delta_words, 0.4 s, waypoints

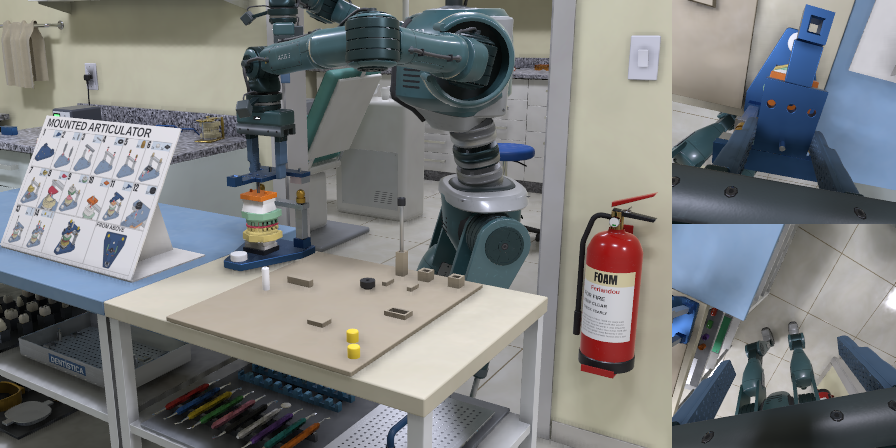R -122 141 1827, 0 100 0, -8 0 100, 110. L -140 298 1487, 0 100 0, -82 0 57, 56. Base. Camera 1332, 0 26 96, 100 2 0

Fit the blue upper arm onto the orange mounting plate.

R right 0 L down 12 close 10
